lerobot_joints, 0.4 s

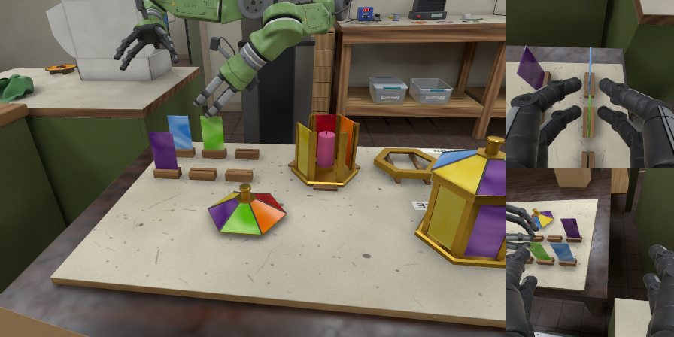R joints 84 -46 25 119 103 -123 53, 309 -316 241, 85 17 -50, 15 -99 -9, 126, tips 18 -74 147, 18 74 147, -18 74 147, -18 -74 147. L joints -20 -12 42 60 72 -90 42, 445 -121 153, 0 -73 -68, -100 -1 0, 18, tips 18 17 146, 18 -17 146, -18 -17 147, -18 17 147. Torso joints 841. Base. Camera 1193 120 395, -87 -15 -48, -15 99 -4
{"right_j1.pos": 84.5, "right_j2.pos": -45.8, "right_j3.pos": 25.5, "right_j4.pos": 118.6, "right_j5.pos": 103.3, "right_j6.pos": -123.1, "right_j7.pos": 52.8, "right_grip.pos": 100, "right_thumb_x.pos": 18.4, "right_thumb_y.pos": -73.8, "right_thumb_z.pos": 146.7, "right_index_x.pos": 18.4, "right_index_y.pos": 73.7, "right_index_z.pos": 146.7, "right_middle_x.pos": -18.4, "right_middle_y.pos": 73.6, "right_middle_z.pos": 146.7, "right_ring_x.pos": -18.4, "right_ring_y.pos": -73.6, "right_ring_z.pos": 146.7, "left_j1.pos": -20.3, "left_j2.pos": -12.0, "left_j3.pos": 42.4, "left_j4.pos": 60.5, "left_j5.pos": 71.6, "left_j6.pos": -90.3, "left_j7.pos": 41.8, "left_grip.pos": 14, "left_thumb_x.pos": 18.4, "left_thumb_y.pos": 17.1, "left_thumb_z.pos": 146.3, "left_index_x.pos": 18.4, "left_index_y.pos": -16.9, "left_index_z.pos": 146.4, "left_middle_x.pos": -18.4, "left_middle_y.pos": -17.1, "left_middle_z.pos": 146.6, "left_ring_x.pos": -18.4, "left_ring_y.pos": 17.2, "left_ring_z.pos": 146.9, "t1.pos": 840.9, "forward.pos": 0.0, "left.pos": 0.0, "turn_left.pos": 0.0}

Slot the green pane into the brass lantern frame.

{"right_j1.pos": 84.5, "right_j2.pos": -45.8, "right_j3.pos": 25.4, "right_j4.pos": 117.9, "right_j5.pos": 102.9, "right_j6.pos": -122.5, "right_j7.pos": 51.9, "right_grip.pos": 100, "right_thumb_x.pos": 18.4, "right_thumb_y.pos": -73.8, "right_thumb_z.pos": 146.7, "right_index_x.pos": 18.4, "right_index_y.pos": 73.6, "right_index_z.pos": 146.7, "right_middle_x.pos": -18.4, "right_middle_y.pos": 73.6, "right_middle_z.pos": 146.7, "right_ring_x.pos": -18.4, "right_ring_y.pos": -73.6, "right_ring_z.pos": 146.7, "left_j1.pos": -20.1, "left_j2.pos": -10.0, "left_j3.pos": 39.2, "left_j4.pos": 57.9, "left_j5.pos": 71.0, "left_j6.pos": -86.9, "left_j7.pos": 37.4, "left_grip.pos": 6, "left_thumb_x.pos": 18.4, "left_thumb_y.pos": 12.3, "left_thumb_z.pos": 145.3, "left_index_x.pos": 18.4, "left_index_y.pos": -10.3, "left_index_z.pos": 144.5, "left_middle_x.pos": -18.4, "left_middle_y.pos": -10.1, "left_middle_z.pos": 144.7, "left_ring_x.pos": -18.4, "left_ring_y.pos": 8.7, "left_ring_z.pos": 145.0, "t1.pos": 844.3, "forward.pos": -0.1, "left.pos": -0.2, "turn_left.pos": 0.0}
